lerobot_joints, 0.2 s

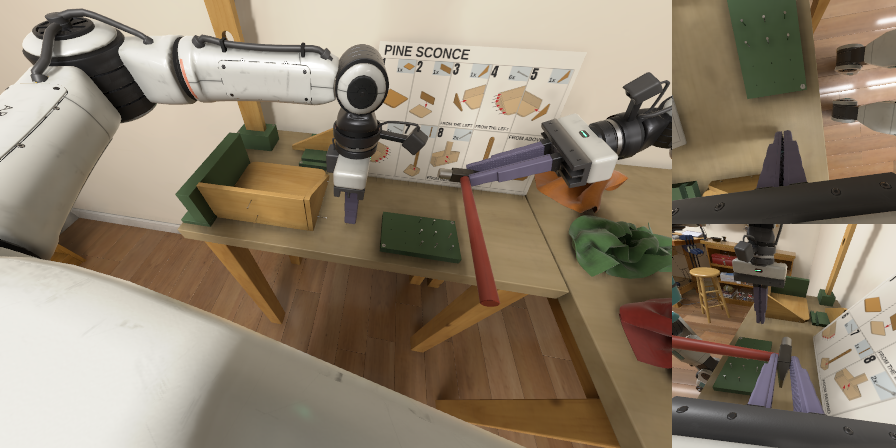R joints 73 32 -55 54 -58 91 -78, 565 -111 122, -15 85 -50, 98 17 0, 21. L joints 98 30 -95 102 97 -87 -10, 442 102 44, 1 0 -100, -99 -16 -1, 2. Torso joints 291. Base. Head 20 52. Camera 141 26 413, 58 21 -79, 34 -94 0
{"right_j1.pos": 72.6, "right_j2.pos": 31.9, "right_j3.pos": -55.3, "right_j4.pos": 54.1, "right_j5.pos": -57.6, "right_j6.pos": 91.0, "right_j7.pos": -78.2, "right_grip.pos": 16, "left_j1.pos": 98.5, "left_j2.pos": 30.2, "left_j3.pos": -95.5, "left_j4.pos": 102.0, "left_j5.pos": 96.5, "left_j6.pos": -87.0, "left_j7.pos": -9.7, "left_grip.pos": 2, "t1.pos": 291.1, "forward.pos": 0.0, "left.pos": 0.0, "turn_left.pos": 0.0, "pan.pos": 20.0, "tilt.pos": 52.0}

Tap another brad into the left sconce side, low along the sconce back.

{"right_j1.pos": 72.7, "right_j2.pos": 31.7, "right_j3.pos": -55.3, "right_j4.pos": 53.6, "right_j5.pos": -57.4, "right_j6.pos": 91.3, "right_j7.pos": -78.0, "right_grip.pos": 0, "left_j1.pos": 96.8, "left_j2.pos": 30.3, "left_j3.pos": -96.3, "left_j4.pos": 102.1, "left_j5.pos": 94.8, "left_j6.pos": -85.7, "left_j7.pos": -9.6, "left_grip.pos": 0, "t1.pos": 291.2, "forward.pos": 0.0, "left.pos": 0.0, "turn_left.pos": 0.0, "pan.pos": 19.9, "tilt.pos": 52.0}
